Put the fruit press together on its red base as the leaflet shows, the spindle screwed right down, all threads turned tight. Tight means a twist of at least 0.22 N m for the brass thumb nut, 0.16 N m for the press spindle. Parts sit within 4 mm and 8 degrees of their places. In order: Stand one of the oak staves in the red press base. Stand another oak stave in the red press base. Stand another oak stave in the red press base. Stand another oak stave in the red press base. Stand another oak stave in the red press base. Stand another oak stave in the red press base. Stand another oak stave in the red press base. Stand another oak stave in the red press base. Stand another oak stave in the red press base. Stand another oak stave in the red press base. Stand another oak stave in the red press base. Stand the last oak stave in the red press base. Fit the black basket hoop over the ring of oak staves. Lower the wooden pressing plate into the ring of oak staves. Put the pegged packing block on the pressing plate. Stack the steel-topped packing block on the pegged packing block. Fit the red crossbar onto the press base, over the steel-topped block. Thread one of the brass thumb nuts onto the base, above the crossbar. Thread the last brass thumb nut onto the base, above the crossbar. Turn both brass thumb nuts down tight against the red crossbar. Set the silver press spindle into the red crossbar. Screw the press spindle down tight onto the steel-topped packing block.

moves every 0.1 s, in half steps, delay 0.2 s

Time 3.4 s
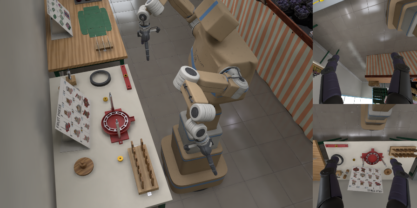C550 R487750557500600500524500403126t500426646i500574647e517681603 L567769393545589494496509599126t500575646i500426647e535706453

L548456491505514429500e476576512
L534446494504512429500e480578518
L522440498503508424500e485584518
L507438503502504426500e490588515
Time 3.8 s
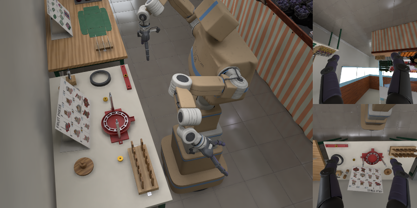C550 R487750557500600500524500403126t500426646i500574647e517681603 L578762390578561489510504599126t500575646i500426647e530719456

L495440507496502426500e495596519
L484444509486502430500
L472448506475504435500
L465454502463510441500
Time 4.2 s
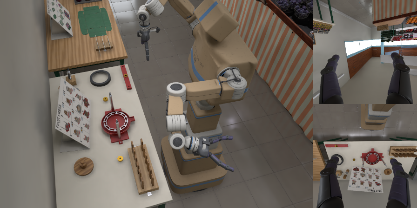C550 R487750557500600500523500403126t500426646i500574647e518682603 L580748389598514486514496599126t500575646i500426647e527738460

L458458497450520447500
L449460493441532452500
L439466492437546457500
L421472494435560456500
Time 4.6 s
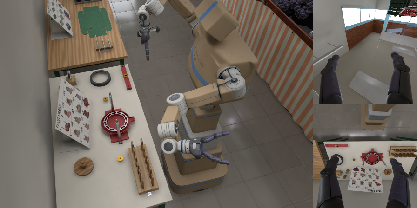C550 R487750557500600500524500403126t500426646i500574647e517681603 L574739390595473483520509598126t500575646i500426647e531760462

L408484501442570456500
L398496510449580455500e583600495
L393506517457588456500e599594488
L388516526466596455500e612588481
